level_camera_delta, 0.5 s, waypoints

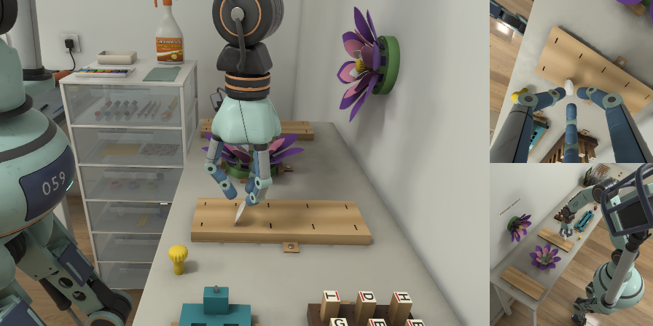R 7 281 477, 0 100 0, 100 0 0, 22, tips 0 -19 147, 16 9 147, -17 10 146. Base. Camera 365, 1 44 90, 100 -3 0

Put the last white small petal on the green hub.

R500524500500500500489t500506500i495497500m505497500 B500500500
